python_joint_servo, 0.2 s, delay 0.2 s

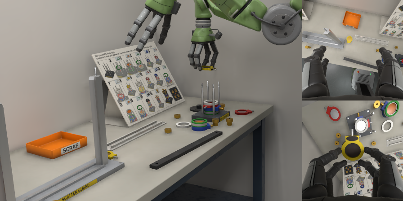R joints 0 6 46 57 128 138 53, 561 -193 189, 3 1 -100, 26 97 1, 51, tips 18 -33 147, 18 34 146, -18 22 145, -18 -23 145. L joints 21 -35 80 90 134 136 -149, 468 321 349, 47 8 -88, 17 -98 0, 126, tips 18 74 147, 18 -74 147, -18 -74 147, -18 74 147. Torso joints 847. Base. Camera -246 1350 478, 55 -80 -23, -83 -56 -5
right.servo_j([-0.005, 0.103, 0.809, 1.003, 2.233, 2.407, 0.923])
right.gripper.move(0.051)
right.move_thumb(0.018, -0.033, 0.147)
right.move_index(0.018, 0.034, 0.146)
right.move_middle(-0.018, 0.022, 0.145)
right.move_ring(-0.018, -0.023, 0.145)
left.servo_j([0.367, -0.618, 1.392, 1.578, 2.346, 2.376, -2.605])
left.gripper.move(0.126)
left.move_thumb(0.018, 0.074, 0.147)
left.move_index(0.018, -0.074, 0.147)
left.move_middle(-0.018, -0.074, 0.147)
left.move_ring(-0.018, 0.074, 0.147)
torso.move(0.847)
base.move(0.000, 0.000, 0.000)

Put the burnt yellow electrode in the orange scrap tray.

right.servo_j([-0.018, 0.120, 0.798, 0.992, 2.231, 2.402, 0.937])
right.gripper.move(0.037)
right.move_thumb(0.018, -0.026, 0.145)
right.move_index(0.018, 0.024, 0.145)
left.servo_j([0.383, -0.595, 1.382, 1.556, 2.362, 2.369, -2.610])
base.move(0.026, 0.029, 0.075)
